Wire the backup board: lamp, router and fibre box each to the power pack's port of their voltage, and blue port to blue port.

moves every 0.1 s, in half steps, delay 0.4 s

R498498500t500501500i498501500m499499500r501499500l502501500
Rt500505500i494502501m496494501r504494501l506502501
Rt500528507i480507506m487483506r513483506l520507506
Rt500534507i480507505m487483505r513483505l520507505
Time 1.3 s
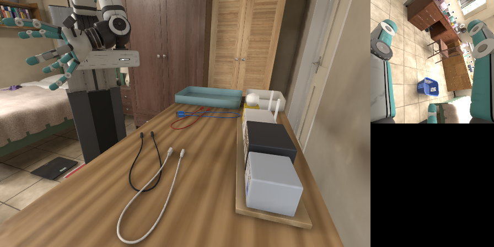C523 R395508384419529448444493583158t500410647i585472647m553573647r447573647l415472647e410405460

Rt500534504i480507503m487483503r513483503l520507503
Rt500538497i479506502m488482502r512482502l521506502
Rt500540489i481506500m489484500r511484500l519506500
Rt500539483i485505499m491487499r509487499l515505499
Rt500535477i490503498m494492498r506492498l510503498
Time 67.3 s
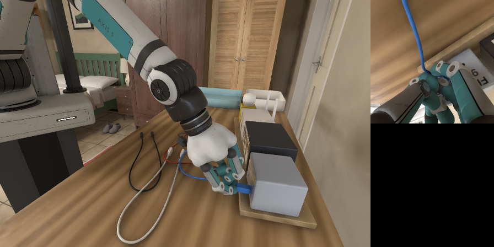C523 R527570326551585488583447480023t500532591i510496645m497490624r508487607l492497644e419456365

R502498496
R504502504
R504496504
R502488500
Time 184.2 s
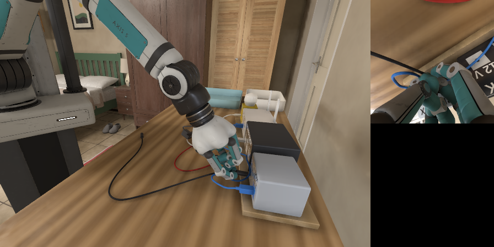C523 R530571339552585488583447481024t500532589i508499644m497488624r509486607l492499643e420455370

R502500500
R503496506
R502496504
R502496498
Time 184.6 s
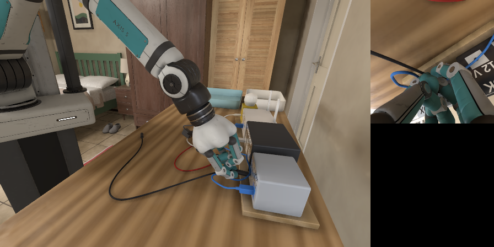C523 R530570338551585488583447481024t500532588i508498644m497488624r509486607l492499643e420455371

hold
hold
hold
hold
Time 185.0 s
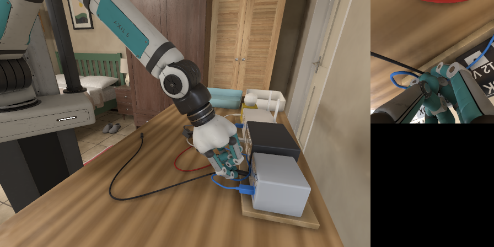C523 R531570339551585488583447481024t500532589i508498644m497488624r509486607l492499643e420455371

R502498498
R502502498
R504502500
R504494502
R504486502
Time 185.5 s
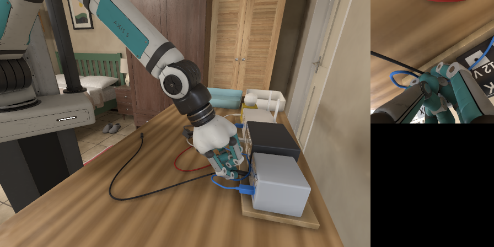C523 R531570339551585489583447481024t500532588i508498644m497488624r509486607l492498643e420456371

R504492496
R503502492
R504502500
R507496507
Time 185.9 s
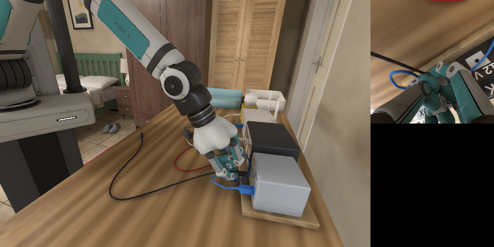C523 R531570339551585489583447481024t500532589i508497644m497488624r509486607l492498643e421456370

R504492502
R503492490
R503498494
R506504503
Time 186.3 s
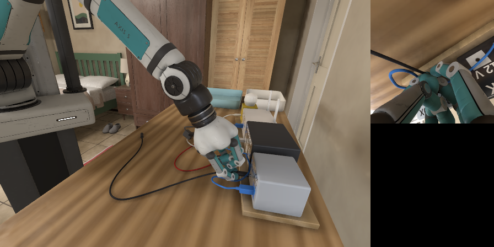C523 R531571339551585489583447481024t500532588i508497644m497488624r509486607l492497643e421456370

R506500503
R506494497
R504492496
hold
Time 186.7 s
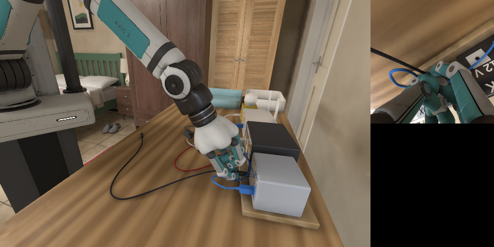C523 R531570338551585489583447481024t500532589i508496644m497488624r509486607l492497643e421456370

hold
R504500500
R504504500
R504496502
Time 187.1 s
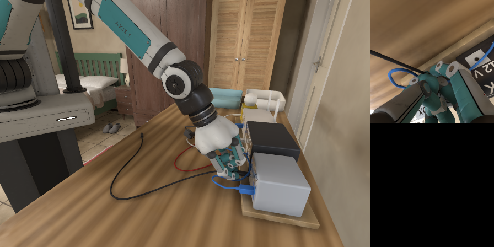C523 R532570338551585489583448481024t500532589i509496644m497488624r509486607l493496643e421456370

R504488502
R504492496
R503500490
R504500498
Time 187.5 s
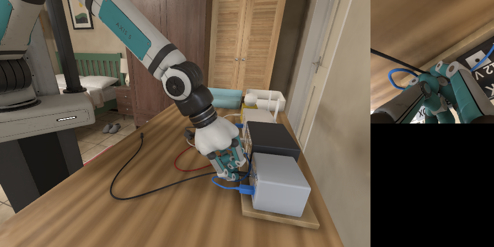C523 R532571338551585489583447481024t500532589i509496644m497488624r509486607l492497643e422457370

R505496510
R504492502
R501492490
R503498494
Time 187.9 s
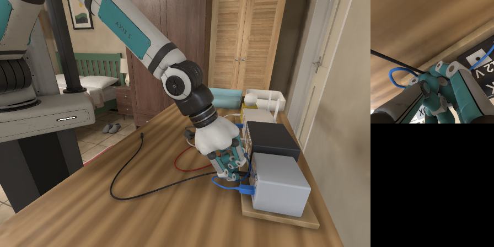C523 R532571338551585489583448481025t500532589i509496644m497488624r509486607l492497643e421457370

R505504506
R505496506
R504488498
R501494494
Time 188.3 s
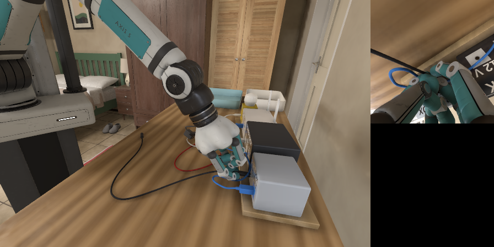C523 R532570338551585489583447481024t500532588i509496644m497488624r509486607l492497643e421456370

R501504494
R502502498
R504494502
hold
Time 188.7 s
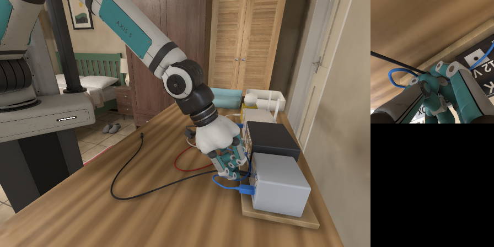C523 R532570338551585489583447481025t500532589i509496644m497488624r509486607l492497643e421456370

hold
hold
R502500500
R504502500
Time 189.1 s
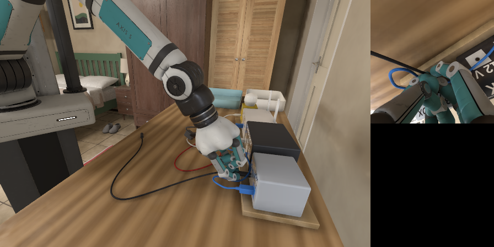C523 R532571338551585489583447481024t500532588i509497644m497488624r509486607l492497643e422457370

R504496502
R504486502
R502490496
R501500492
R502500500
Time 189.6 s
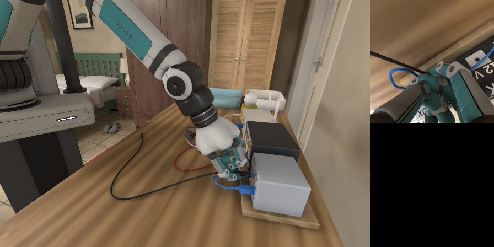C523 R532571338551585489583447481024t500532589i509497644m497488624r509486607l492497643e422457370

R505496510
R501494506
R496494498
R496496496
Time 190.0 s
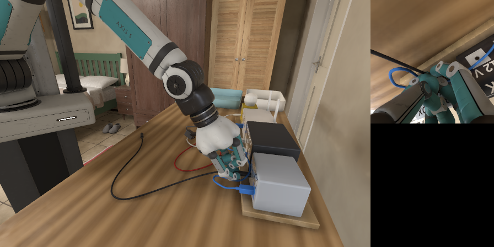C523 R532571338551585489583447481024t500532588i509497644m497488624r509486607l492497643e422457370

R496496498
hold
Rl516503489
Ri502499498l499499498
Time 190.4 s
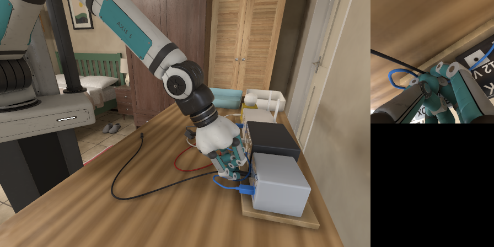C523 R532571338551585488583447481024t500532589i508497644m497488624r509486607l492498643e421456370

Ri508497500l492497500
Ri508497500l492497500
Ri508497500l491498500
Ri504499502l494498503
Ri500500502l498499503
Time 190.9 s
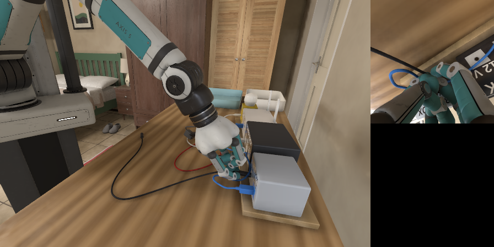C523 R532570338552585488583447481024t500532588i509498644m497488624r509486607l492498643e421456370

Ri497501502l502500502
Ri498500502l502500502
hold
Ri499500501
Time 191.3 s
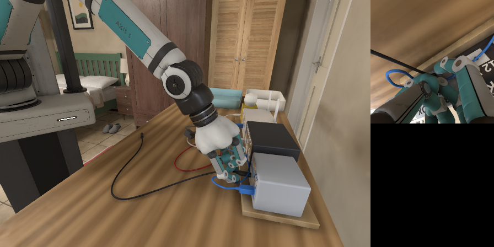C523 R532570338552585488583447481024t500532589i518495643m497488624r509486607l483495643e421456370

hold
hold
R486478503
R471460511500498500500
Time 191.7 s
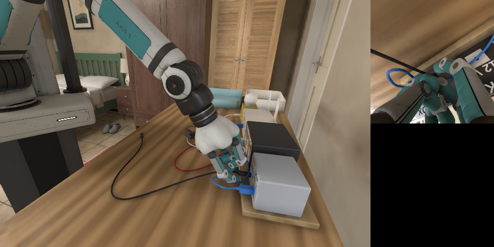C523 R532570338552585488583447481024t500532589i516495646m497488624r509486607l484495646e421456370

R456444519498492500500
R446444526498484500500
R445448530498474502500
R443456534498464502500
R442462538498460502500
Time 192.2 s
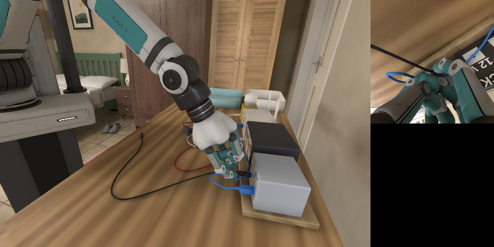C523 R529567339552585489583447481024t500532589i515495647m497488624r509486607l484495646e418453371

R438466541498460502500
R434472545498462504500
R433474549498462504500
R433478551496460502500
